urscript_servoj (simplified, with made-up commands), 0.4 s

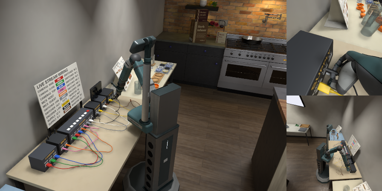R joints 1 33 119 4 78, 578 31 885, 22 59 -78, 39 -78 -48, 2, tips 17 33 107, 19 55 108, 7 45 62. Torso joints 647. Base. Camera -1133 1162 2043, 65 -59 -48, -66 -75 3
servoj([0.0095, 0.5843, 2.0743, 0.0631, 1.3622])
rq_move(251)
set_thumb([0.017, 0.033, 0.107])
set_index([0.019, 0.055, 0.108])
set_middle([0.007, 0.045, 0.062])
set_torso([0.647])
set_base([0.000, 0.000, 0.0000])

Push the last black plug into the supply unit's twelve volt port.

servoj([-0.0027, 0.6044, 2.0326, 0.0849, 1.3649])
rq_move(255)
set_thumb([0.019, 0.044, 0.100])
set_index([0.022, 0.039, 0.097])
set_base([0.000, 0.000, -0.0003])
